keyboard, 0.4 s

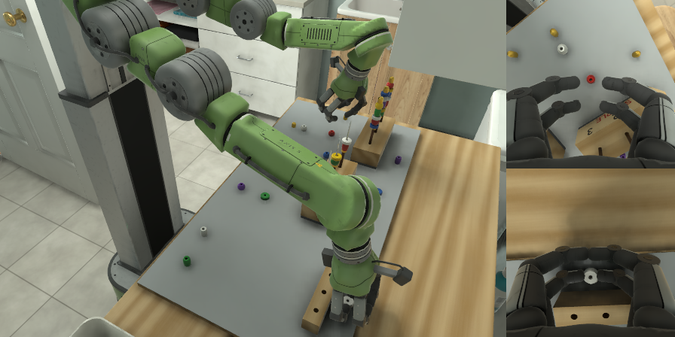R 193 635 360, 22 97 -12, -50 0 -87, 0, tips 18 -8 125, 18 4 123, -18 15 128, -18 -16 129. L 233 560 902, -13 96 26, 89 0 45, 26, tips 18 21 131, 18 -21 130, -18 -21 131, -18 20 130. Base. Camera 649, 0 64 77, 100 0 0

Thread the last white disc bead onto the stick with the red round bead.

R> z15 thumb 0 -12 8 index 0 22 15 middle 0 22 16 ring 0 -22 16 L> x1
